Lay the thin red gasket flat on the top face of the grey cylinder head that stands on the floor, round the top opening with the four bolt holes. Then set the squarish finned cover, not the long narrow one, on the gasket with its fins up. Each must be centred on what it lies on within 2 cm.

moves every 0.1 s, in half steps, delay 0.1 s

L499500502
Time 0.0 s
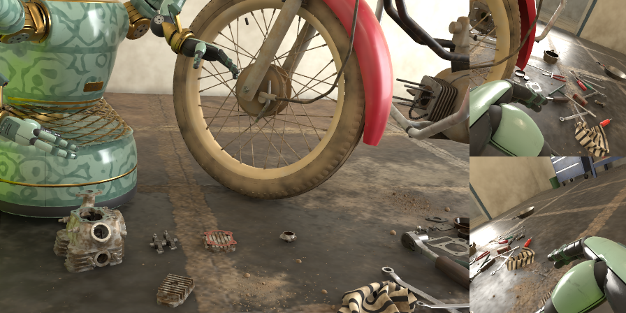C516 R424574520577537552554504416080t513490603i518589604m503590605e385508523 L492544586528544415408485463080t513510603i518411604m503411605e472483647

Rm500499500
R499498502i498500500m500484499
Ri496500500m500463488
Ri496500500m501453468
Ri497500500m502464463
Rm501484473
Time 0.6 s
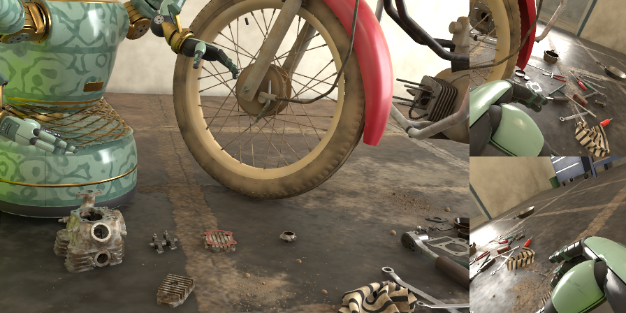C516 R424574520577537552554504416065t513490603i514589604m504545585e385508523 L492544586528544415408485463080t513510603i518411604m503411605e472483647

Rm501496488
Rm500499494
Rt500501500m500500496
R506504505497500501500t500508501i500492501m500500497
R514508512495498504500t500511498i500489497
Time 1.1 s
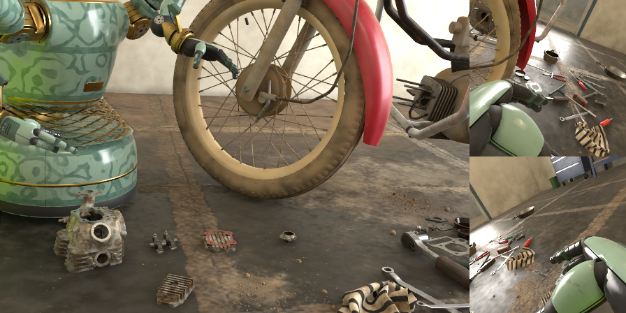C516 R424574520577538551554504416059t513490603i513588604m505537563e385508523 L492544586528544415408485463080t513510603i518411604m503411605e472483647

R529518526492496507500t500514492i500487491
R547530540487494511500t500513487i500488487
R560538549483492516500t500510489i500490490
R566542555480490517500t500510493i500490495
R569546558479490518500t500502500i500499500
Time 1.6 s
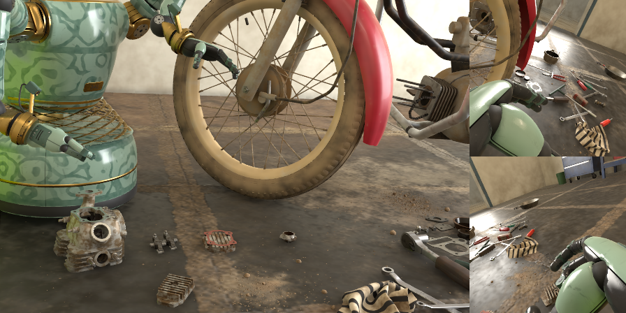C516 R436583530570551550558500419029t513510592i513567592m505537562e392509523 L492544586528544415409485462080t513510603i518411604m503411605e472483647

R571546559478490520500t501512497i502489497m500500498
R571546559478490520500t500503499i500497499m500500499
R571546559478490520500t501511496i502489496m500500498e587520545
R572546557478490520500t500498500i499502501m500500501e589522560
R572548556478490520500t500501500i500497500m500500501
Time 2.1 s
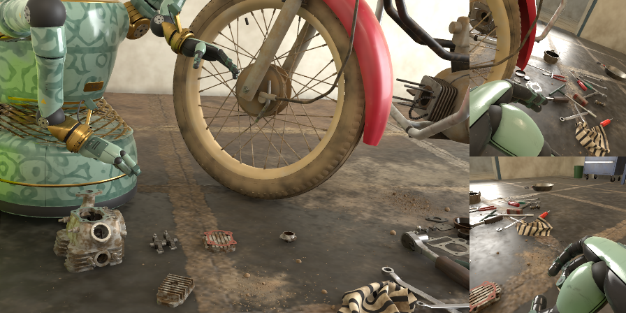C516 R455597546554572544566496425013t514521589i515557590m505537561e413515531 L492544586528544415409485462080t513510603i518411604m503411605e471482647

R572546556478490520500t500496501i499505502
R572546556476488521500
R575546555476488521500
R575544555476490521500e541528578
R574544552476490521500e528538568 Le503502499
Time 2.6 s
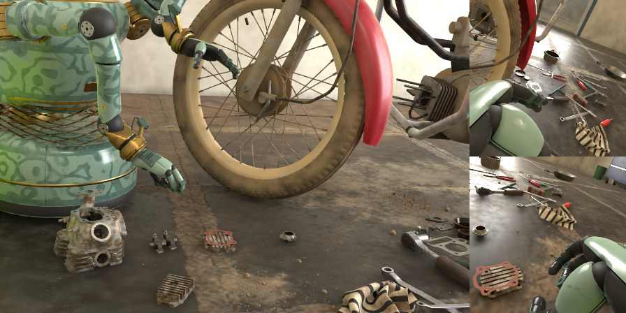C516 R475611562533589530575494435019t514517590i514561592m505537562e432521553 L492544586528544415409485462080t513510603i518411604m503411605e471482647

R573544547476490521500e520548569
R565544540480492517500e510558559
R552544529486494511500e496572534
R533538515492496507500e489566512
R515528501e488548505
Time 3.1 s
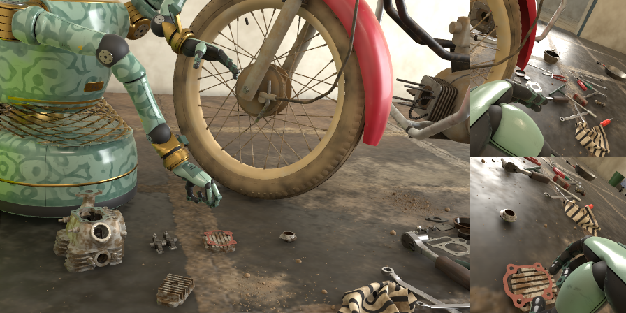C516 R491623573516597516581496442019t514517590i514562592m505537562e436535569 L492544586528544415409485463080t513510603i518411604m503411605e471482647

R505516494e493530501
R501506494498500499500
hold
hold
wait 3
R496498498
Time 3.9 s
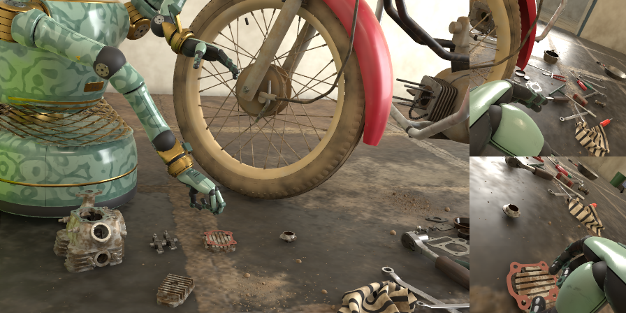C516 R492626573515598515581496442019t514517590i514562592m505537562e434542570 L492544586528544415409485463080t513510603i518411604m503411605e471483647

hold
hold
hold
R500504500 L500504500
R500516500e498520499 L500516500e501518498
R497526501e501528498 L498526499e500530500
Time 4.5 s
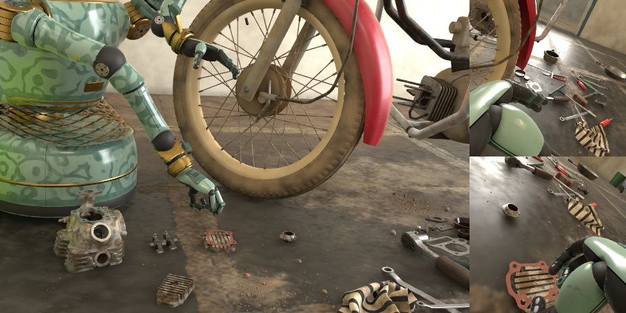C516 R492627573515598515581496442019t514517590i514562592m505537562e434542569 L492544586528544415408485463080t513510603i518411604m503411605e472483647

R497524501e501524498 L498524499e499528502
R500510500
L498502499
hold
hold
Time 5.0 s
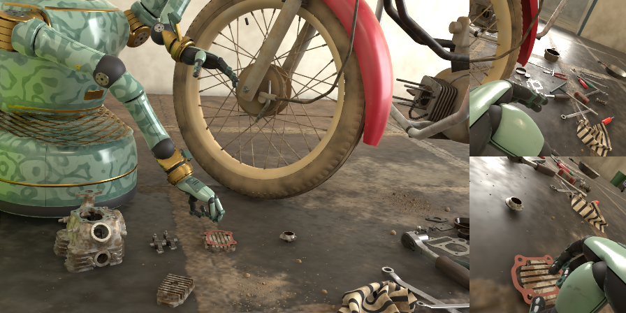C516 R492631573515598515581496442019t514517590i514562592m505537562e434546569 L492548586528544415409485463080t513510603i518411604m503411605e471487647

L499500502
R498500499
R499508502501496498500
R499520502504494497500
R500530500504492497500e482544495
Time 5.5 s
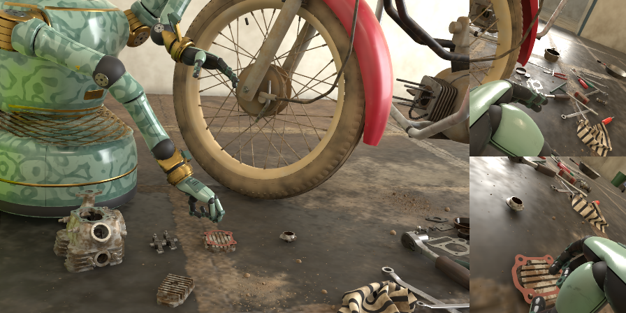C516 R492632573516598515582496443019t514517590i514562592m505537562e434547569 L492549586528544415409485463080t513510603i518411604m503411605e471487647

R500534500504492497500e476554499
R500528500e477546506
R498518499501498498500
R497512501
R497506501
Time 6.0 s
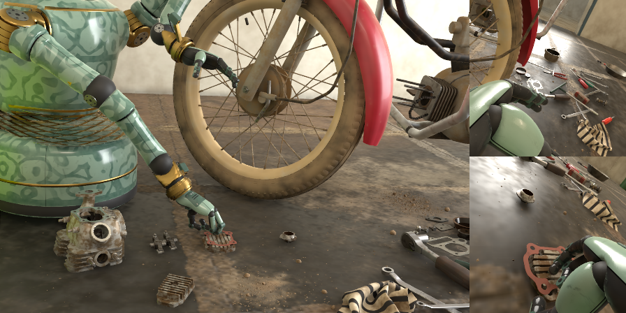C516 R493640573516597518585496447019t514517590i514562592m505537562e429558570 L492549586528544415409485463080t513510603i518411604m503411605e471487647

hold
hold
Rt500505500i500496501
R497500501
Ri500496501
R496500503i500495500
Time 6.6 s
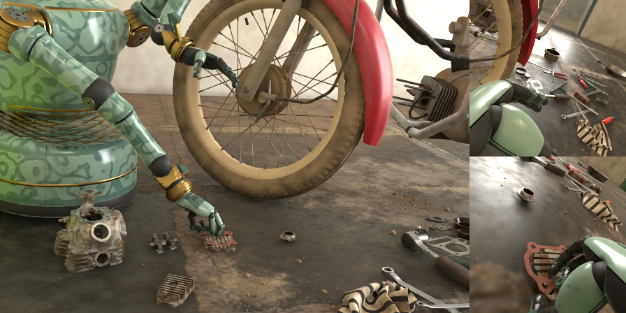C516 R493640573517597518585495447015t514520590i514559591m505537562e428560570 L492549586528544415409485463080t513510603i518411604m503411605e472488647

Rt501502500i501495500
Ri501495500
Rt500502500i500496501
Rt500503500i500496501
Rt500503500i500496501
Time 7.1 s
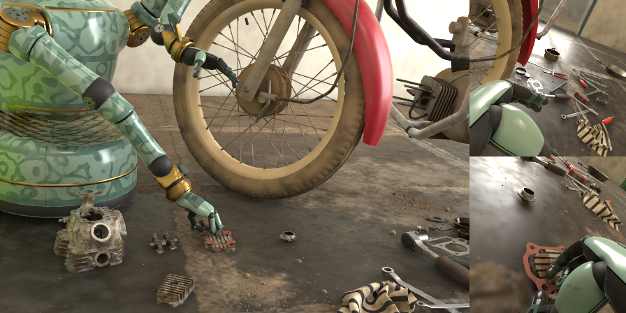C516 R493640573517597518585496447008t515524590i515552591m505537562e428559570 L492549586528544415409485463080t513510603i518411604m503411605e471488647

Rt500503500i500495500
Rt500501499i500498499
Rm500500498
Rm500500497
Rt500503499i500497500
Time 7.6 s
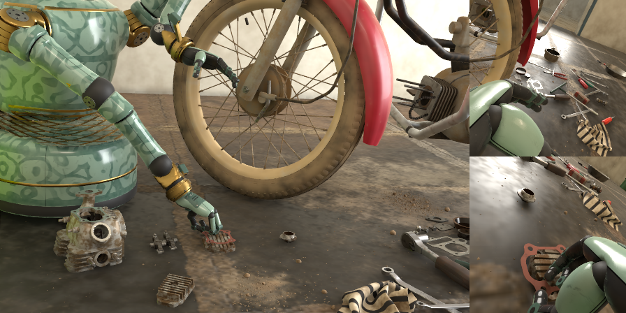C516 R493640573516597518585496447006t514524591i515550591m505537562e428559570 L492549586528544415409485463080t513510603i518411604m503411605e471488647

Rm500500498
hold
R497498501m500500499e497504492
R497494501t500502499e498498486
R498484499e507484479
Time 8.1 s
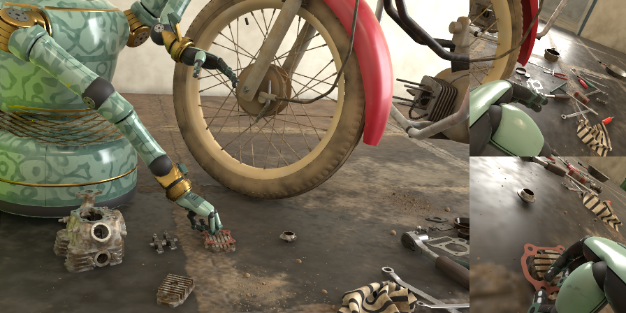C516 R493640573516597518585496447006t514525591i515550592m505537558e428559569 L492549586528544415409485463080t513510603i518411604m503411605e471488647

R498470499e512468472
R498464499e514464473
R500468500e510468480
R500480500e506482489
Rm500500501
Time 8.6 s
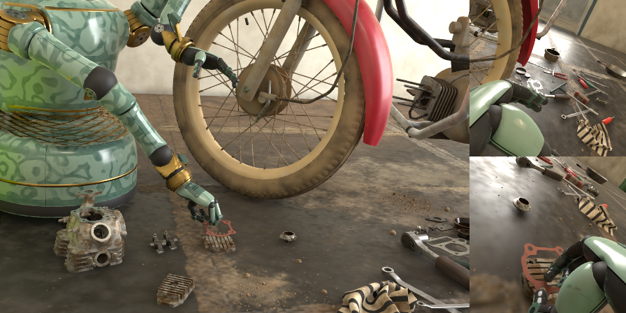C516 R492633573517597518585496447006t514525591i515550593m505537558e431551563 L492549586528544415409485463080t513510603i518411604m503411605e471488647

hold
hold
hold
R487496495500498500500
R472490488
R454480480500494500500
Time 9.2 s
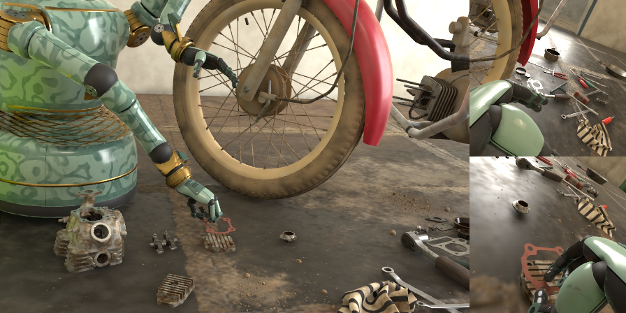C516 R491632573516597519585496448006t514525591i515550593m505537559e431550561 L492549586528544415409485463080t513510603i518411604m503411605e471488647

R435470473500490500500
R424460468500490500500
R420454467500488500500
R420448467499488502500
R420444467501490503500
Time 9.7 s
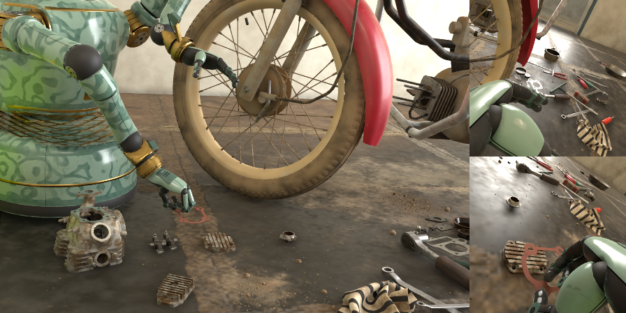C516 R474623565515597520589495455006t514525591i515550593m505537559e425538543 L492549586528544415408485463080t513510603i518411604m503411605e471488647

R420450467502490501500e437456438
R416462466500488500500e428464444
R411478463499486502500e418474449
R409490462499486502500
R408498461499488502500
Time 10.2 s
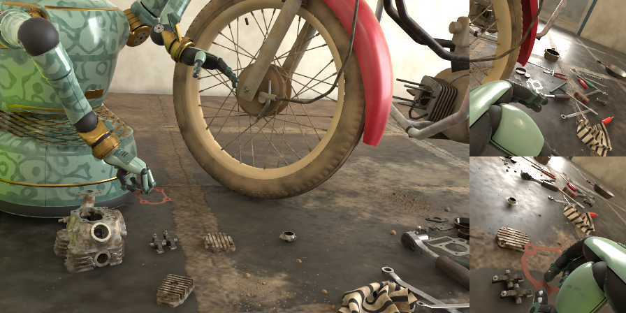C516 R452611556513597522594495465006t514525591i515550593m505537559e407526527 L492549586528544415408485463080t513510603i518411604m503411605e472487647

R408504461499488502500
R413512464499488502500
R422516468499488502500
R444514478499492502500
R466510487499496502500
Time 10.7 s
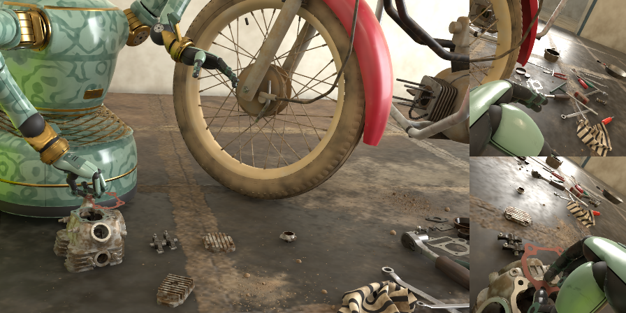C516 R428612546510597523597495476006t514525591i515550593m505537559e379526520 L492549586528544415408485463080t513510603i518411604m503411605e472487646

R483506493
hold
hold
hold
R500500500500500500500
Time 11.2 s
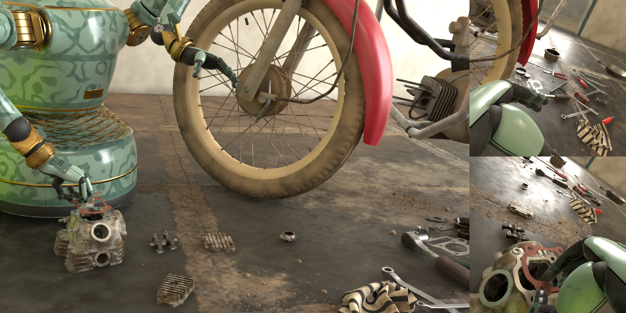C516 R423614544509597523597496478006t514525591i515550593m505537559e374527520 L492549586528544415409485462080t513510603i518411604m503411605e472487646

hold
R500506500
R500516500
R502522501
R501522503
R499516502
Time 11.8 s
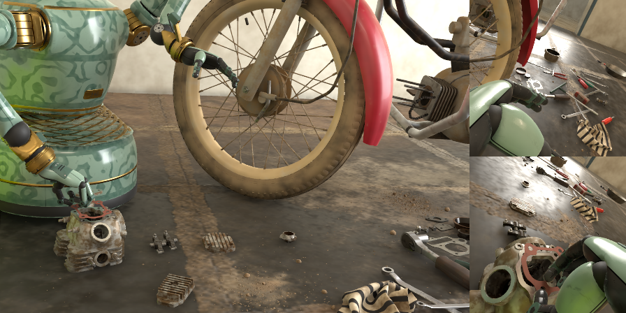C516 R423617544509597523597496478006t514525591i515550593m505537559e375530520 L492549586528544415408485463080t513510603i518411604m503411605e472487646

R498508499
R500502500
hold
L500500500
hold
Rt500501500i500498499
Ri500499500
Rt500499500i500501500
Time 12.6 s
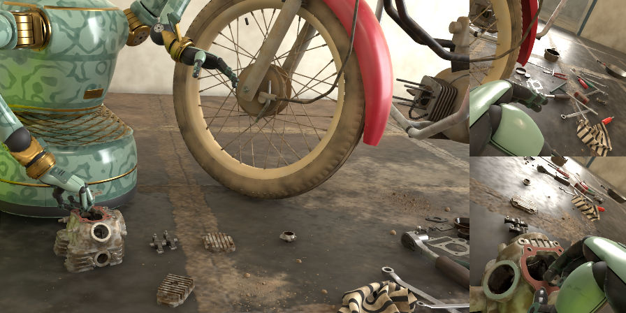C516 R423619544509597523597496478006t515525591i515550593m505537559e376531520 L492549586528544415408485463080t513510603i518411604m503411605e472487646

Rt500498500i500502500
Rt500496500i500504500
Rt499494501i499505500
Rt499493501i499506499m500500502
Rt499498500
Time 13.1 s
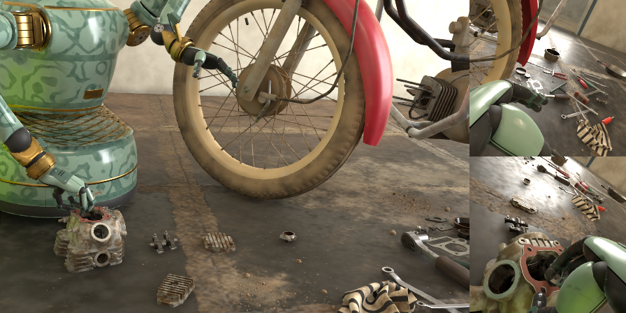C516 R423620544509597523597496478013t514520591i514555593m505537559e376532520 L492549586528544415409485463080t513510603i518411604m503411605e472487646

Rt500502499m500500502
R500496500m500500502
R500492500
R499490502
R499488502
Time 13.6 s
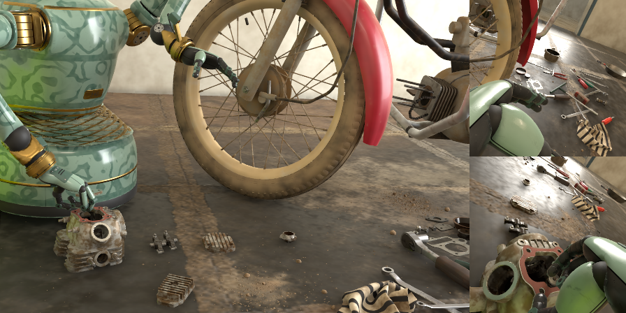C516 R423618544509597523597496478014t514521590i514558592m505536562e376531520 L492549586528544415409485463080t513510603i518411604m503411605e472487646

hold
hold
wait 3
R502500501
hold
hold
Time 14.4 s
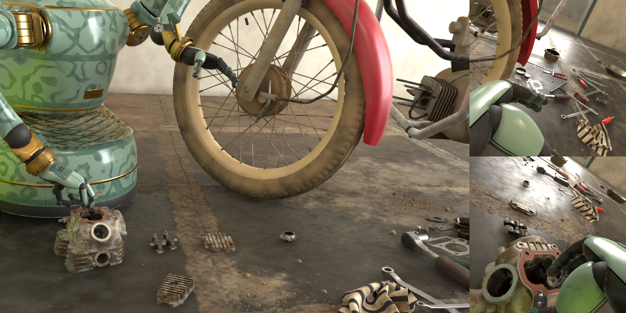C516 R423617544509597523597496478014t514521590i514558592m505537562e375530520 L492549586528544415408485463080t513510603i518411604m503411605e472487646

hold
R504492502
R505482503
R508474502
R512470504
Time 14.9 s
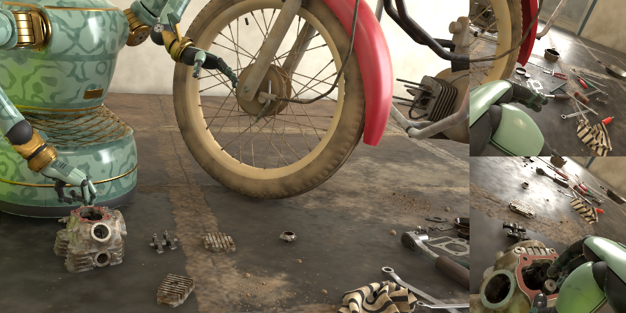C516 R424615544509597523597496478014t514521590i514558592m505537562e376528520 L492549586528544415409485463080t513510603i518411604m503411605e472487646

R512472504
R508480502
R504490502
hold
hold
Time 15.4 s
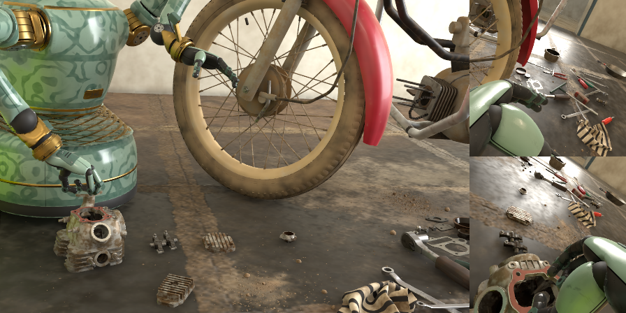C516 R426610545509597523597496478014t514521590i514558592m505537562e377523520 L492549586528544415408485463080t513510603i518411604m503411605e472487646

hold
Rt500496504i499506503m500501504
Rt500482511i499523506m499510520
Rt500465510i501541502m498539534
Rt499457498i503541496m498566525
Rt498465489i505527493m499564507
Ri504514494
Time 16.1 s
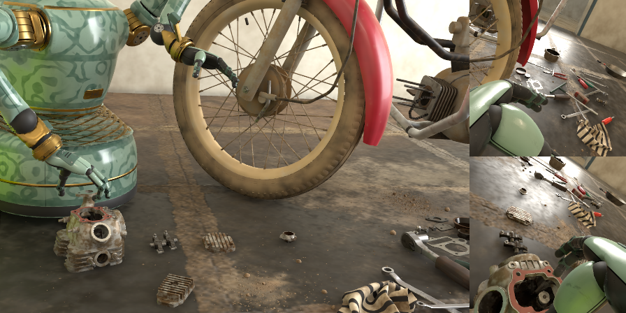C516 R426610545509597523597496478080t514482600i515601594m503584599e377523520 L492549586528544415408485463080t513510603i518411604m503411605e472487646

Rt500493493
Rt500497496
hold
R510498503496498500500t500499499
R525498508491494500500
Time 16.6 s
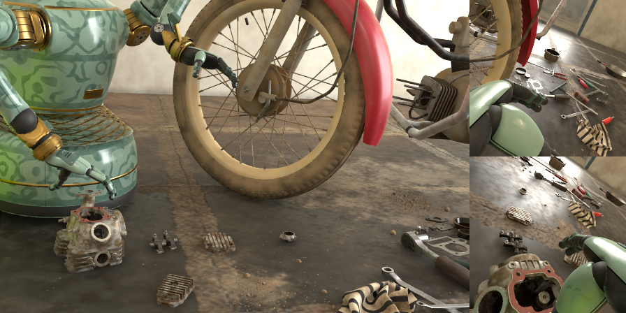C516 R427610545509597522597496478080t513469589i518610590m503610591e377523520 L492549586528544415408485463080t513510603i518411604m503411605e472487646

R546500515485488499500
R565500522478484500500
R578498527473480500500
R586498529470478498500e612496545
R588502530470478498500
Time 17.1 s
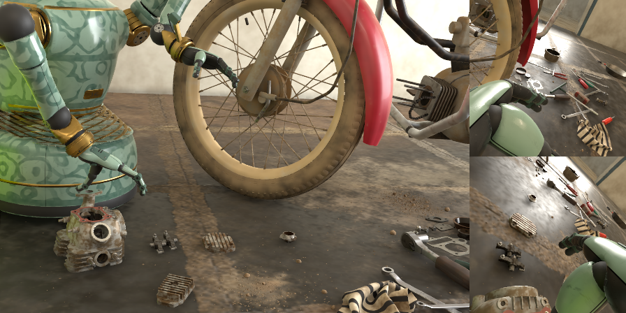C516 R443610550508600505600493493080t513469589i518610590m503610591e400521524 L492549586528544415409485462080t513510603i518411604m503411605e472487646

R588506530469478500500
R588518530470478498500
R585532531470478498500
R584544530470480498500
R585550528470480498500
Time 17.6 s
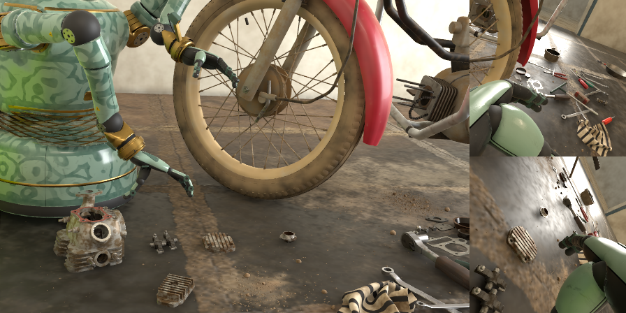C516 R467615558510597477598493516080t513469589i518610590m503610591e426522543 L492549586528544415409485462080t513510603i518411604m503411605e471488647

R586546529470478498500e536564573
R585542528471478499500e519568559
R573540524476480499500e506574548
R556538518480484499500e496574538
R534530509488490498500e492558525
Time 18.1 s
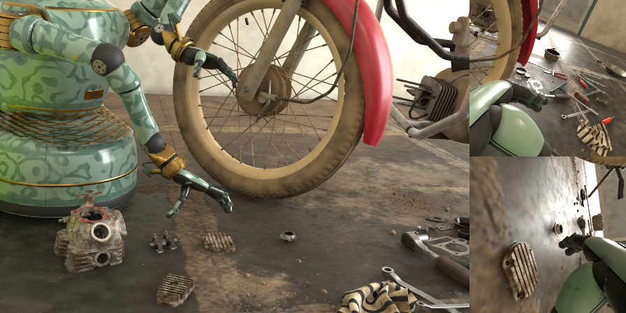C516 R490627565517588456594499535080t513469589i518610590m503610591e435539563 L492549586528544415409485463080t513510603i518411604m503411605e471487647

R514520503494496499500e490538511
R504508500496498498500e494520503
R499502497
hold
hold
